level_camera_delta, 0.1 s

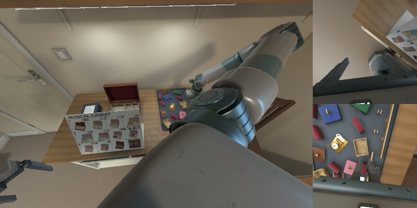R 278 696 525, 0 100 0, 99 0 11, 20. L -551 580 8, 0 100 0, 64 0 77, 128. Base. Head -50 52. Camera 770, 0 79 61, 100 0 0

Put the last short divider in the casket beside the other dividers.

R528511501499500499500 L500500500 B500500500
